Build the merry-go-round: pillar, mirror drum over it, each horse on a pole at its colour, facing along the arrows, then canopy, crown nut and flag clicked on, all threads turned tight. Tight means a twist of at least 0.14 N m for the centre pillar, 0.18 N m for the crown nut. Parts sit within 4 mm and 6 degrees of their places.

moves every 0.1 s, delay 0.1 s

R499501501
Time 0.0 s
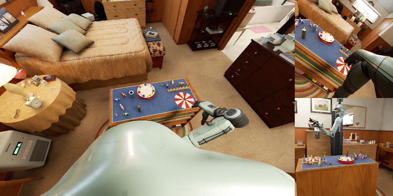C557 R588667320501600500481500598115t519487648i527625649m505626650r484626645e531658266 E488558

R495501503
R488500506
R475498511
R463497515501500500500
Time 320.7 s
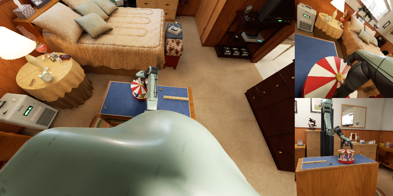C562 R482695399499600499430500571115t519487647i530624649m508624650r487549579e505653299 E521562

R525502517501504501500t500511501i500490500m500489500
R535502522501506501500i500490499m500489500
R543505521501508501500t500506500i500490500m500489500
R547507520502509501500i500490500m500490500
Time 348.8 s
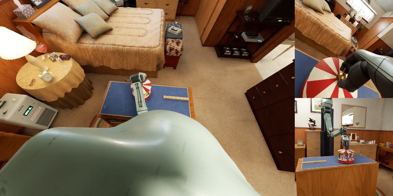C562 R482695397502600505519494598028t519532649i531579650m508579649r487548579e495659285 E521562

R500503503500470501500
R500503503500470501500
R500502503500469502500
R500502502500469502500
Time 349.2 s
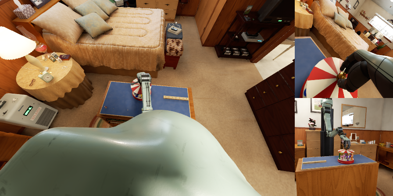C562 R482695398500600506473494596028t519532649i531579650m508579649r487548579e500659285 E521562

R500502502499468501500
R500502502499467500500
R501502503499466501500t500503500i499498500m500498500
R501502503499464501500t500505500i499496500m500496500
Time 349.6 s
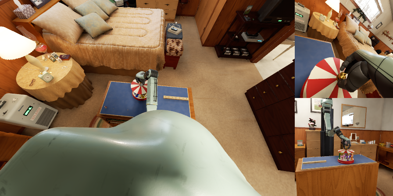C562 R481695397497600505431494572028t519532649i531579650m508579649r487548579e504656293 E521562

R501502503499462501500t500505500
R500502503499462501500t500500499i500496501m500496501
R500502503499463500500t500499499i500496500m500496500
R500501503499471500500i500495500m500495500
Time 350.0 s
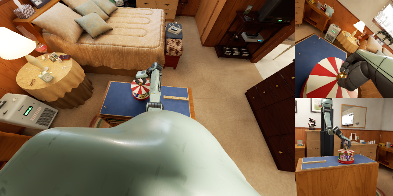C562 R481695397494600503403494523022t520534649i530575650m508575650r487548579e508646309 E521562

R500501504498486500500i500494500m500499500
R500502503499496500500t500503500i500499500m500499500
Rt500509498i499497498m500497498r500500498
Rt501514497i499495497m500494497r500500496
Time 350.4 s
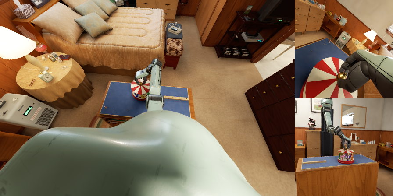C562 R481695397494600501400494503020t520533648i531572651m508572650r487548579e509638319 E521562

R501502503499500500500
Rt502513497i499493498r500500496
Rm499494498r500500497
Rr500500497
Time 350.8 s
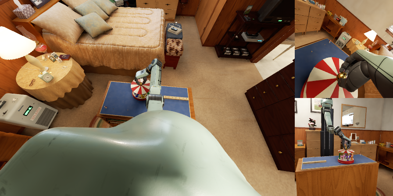C562 R482695397494600500400494503018t519534648i531572650m509572649r487548574e509638319 E521562

Rr500501497
R500501503
Rt502514497r500501497
hold
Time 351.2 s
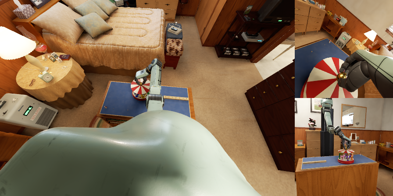C562 R481695397494600500400494503018t519534648i531572650m508572650r487549571e509638319 E521562

Rr500501498
Rm500494497
R500501503500502500500t502515496i499492498m500493497r500502499
R500501503500514500500
R500502502500527500500
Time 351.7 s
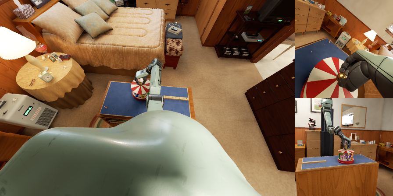C562 R481695397494600500400494505018t519535649i531572650m508572650r487551568e509639319 E521562

R500502502500535500500
R500502502500539501500
R500502502501539500500
R500502502501536500500
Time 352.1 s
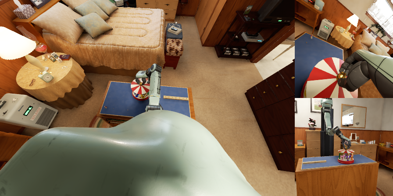C562 R481695397495600502414494551018t520534649i531571650m508571650r487552568e507651303 E521562

R500502502500534500500
R500502502500533500500
R500502502501532499500
R500502502501531499500
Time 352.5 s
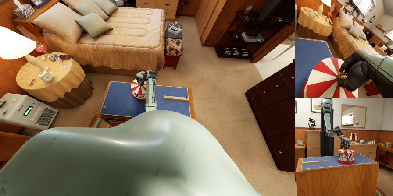C562 R482695398497600505452494588018t519534649i531571650m508571650r487552568e503658290 E521562

R500502502500530499500
R500502502500530500500
R500502502500531499500
R500502502500531499500
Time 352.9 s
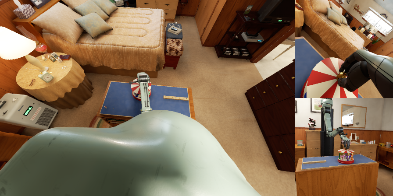C562 R482695398499600506497494600018t519534649i531571650m508571650r487552568e499660284 E521562

R500502503500531499500t503515496m500494498
R500502503499533499500
R500502503499534499500
R500502503499536499500
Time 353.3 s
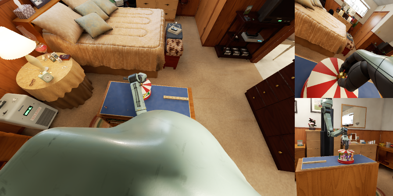C562 R482695398502600506544494590018t520534649i531571650m508572650r487552568e493658287 E521562

R500502502499538499500
R500502503499539499500
R500502503499539499500
R500501503499539499500
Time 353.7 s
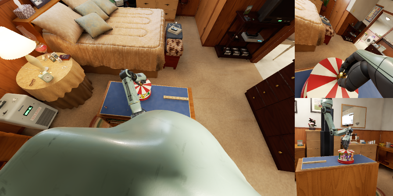C562 R482695398504600504585494552018t520534649i531571650m509571650r487552568e485652299 E521562

R500501503498536499500
R500502503498532500500
R500502503499530500500
R500502504499529500500
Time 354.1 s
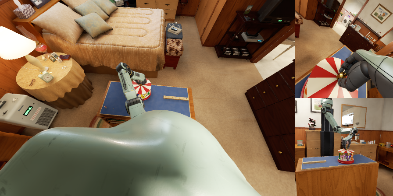C562 R482695397506600501600494501018t519534649i531571650m509572650r487552568e479639315 E521562

R500503506499526500500t504516496
R499503506499519500500t503509498i499495499m499496499
R500503506499509500500t501502500i500499500m500499500
R500503506498498501500t500499500i500501500m501500500
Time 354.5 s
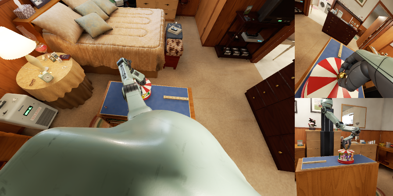C562 R482695398506600499593494464018t519535649i531572650m508572650r487552568e476622329 E521562

R500503504498487500500m501501500
R500503502499479500500t500499499
R500503501499474500500t500499500i500501500m500500499
R500502501499470500500t500496500i500504500m499503499
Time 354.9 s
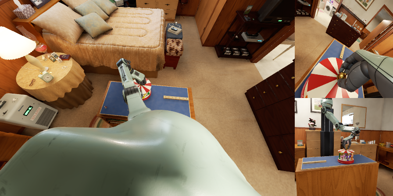C562 R482695398506600499598494479021t519533649i531573650m509574651r487552568e477630323 E521562

R500502501500469499500i500507500m499508499r500498505
R500503502500467499500t500499500r500497508
R500503502500463500500t500501500m500503500r500497508
R500503502500461500500t500503500r500499506
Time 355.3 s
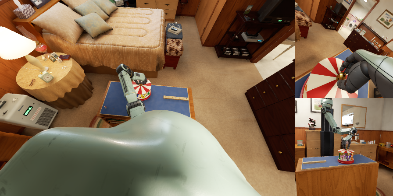C562 R482695398506600501597494525031t519529649i531579650m508580650r487550573e481645308 E521562

R500502501500461500500r500500504
R500502501501462501500
R501503502501464501500
R500503502500466500500
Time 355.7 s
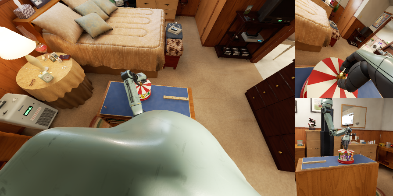C562 R482695398504600504566494575029t519532649i531580650m508580650r487549579e489656292 E521562

R500502502500467500500
R500502502500468501500
R500503502500469501500
R501503502500469501500
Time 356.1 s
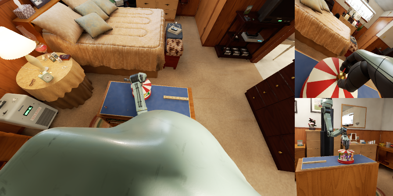C562 R482695398502600506521494597029t519532649i531580650m508580650r487549579e496659285 E521562

R501503502500469501500
R500503502500469501500
R500502502499470501500
R501502502499469501500
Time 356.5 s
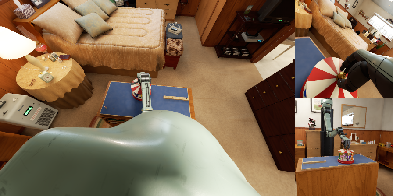C562 R482695398499600506475494597029t519532649i531580650m508580650r487549579e500659285 E521562

R501502503499468501500
R500503502499467501500i500498499
R500502502499465501500t500504500i500494499m500496500
R501502502499463501500t500505500m500495500
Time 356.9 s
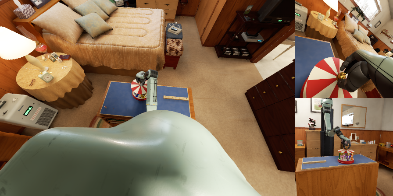C562 R481695397497600505433494574028t519532649i531579650m508580650r487549579e505655294 E521562

R501502503499462501500t500505500i500496500m500495500
R501502503499462501500t500499500i500496500m500495500
R500502504499464500500m500495500
R500502504499476500500t500503499i499500500m500499500
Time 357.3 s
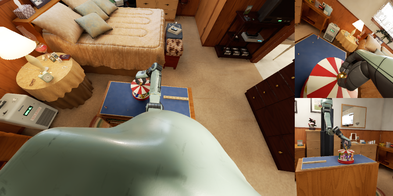C562 R482695397494600503404494526021t520534649i531573650m508575650r487549579e508645311 E521562

R500502503498490500500t500510498i499498499m500498499r500500499
Rt501515496i499495498m500497497r500500496
Rt501517496i499493498m499494497
R500501502500500500500r500500496
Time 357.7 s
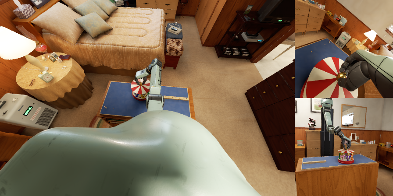C562 R482695397494600500400494504018t520536649i531572649m508573649r487549578e509638319 E521562

Rr500500497
R499501503500501500500r500500497
R499501503500511500500r500501497
R499501502500525500500
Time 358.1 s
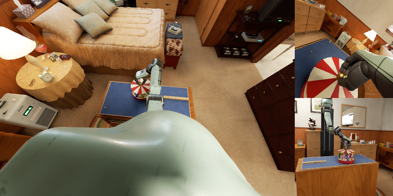C562 R482695397494600500400494504016t519536649i531572650m507572649r487549573e509638319 E521562

R499501502500534501500r500501497
R499502502500538501500
R499502502501540500500r500501497
R499501502501538500500
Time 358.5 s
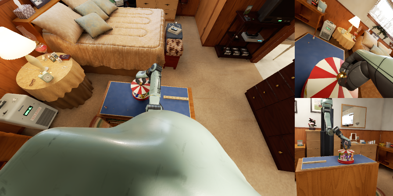C562 R482695397495600502412494548016t519536649i531572650m507572649r487550569e507650304 E521562

R499501503501536500500
R499501503500534500500
R499501503501533500500
R499501503501532500500
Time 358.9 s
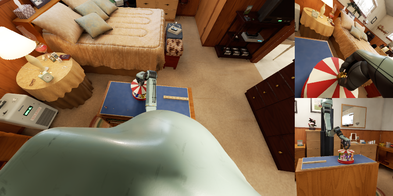C562 R482695397497600504450495586016t519536649i531572649m507572649r487551568e503657290 E521562

R500501503501531500500
R500501503501530500500
R500501503501531500500
R500501503500532499500
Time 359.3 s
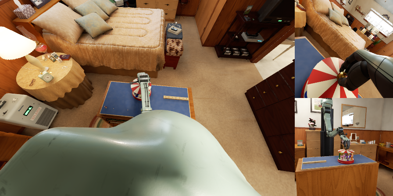C562 R482695398499600506494494600016t519536649i531571649m507572649r487551568e499660284 E521562

R500501503500532499500
R500501503501533500500
R500501503501534500500
R500501503500536499500
